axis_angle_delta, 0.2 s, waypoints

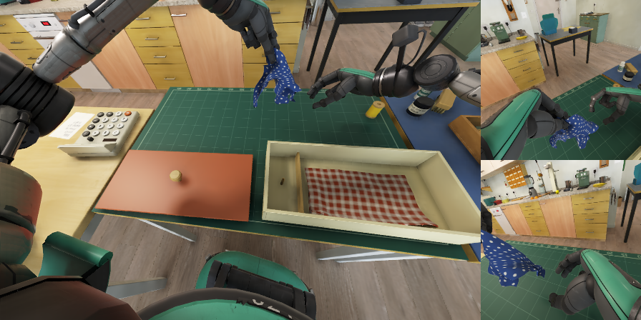R 628 -55 123, -18 73 -66, 97 24 0, 36, tips 15 21 125, 24 72 126, 7 73 125, -10 40 66, -22 39 60. L 602 77 239, -3 -47 -88, -100 6 1, 0, tips 15 -45 125, 27 -49 125, 5 -48 126, -10 -43 56, -22 -42 51. Base. Camera 187 23 422, 52 21 -83, 27 -96 -7

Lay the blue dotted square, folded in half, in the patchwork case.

right position: -0.8 -1.8 0.3; rotation: 0.16 0.75 0.64 0.2; gripper: 3.6; thumb: 0.0 0.0 0.0; index: 0.0 0.1 0.0; middle: 0.0 0.0 0.0; ring: 0.0 0.0 0.0; little: 0.1 0.0 0.0
left position: 0.0 0.0 0.0; rotation: 0.76 -0.65 -0.02 0.5; thumb: 0.2 -2.4 -1.0; index: -0.6 1.1 -0.4; middle: 0.0 1.1 -0.6; ring: 0.0 0.0 0.0; little: 0.1 0.0 0.0
base: 0.0 0.0 0.0
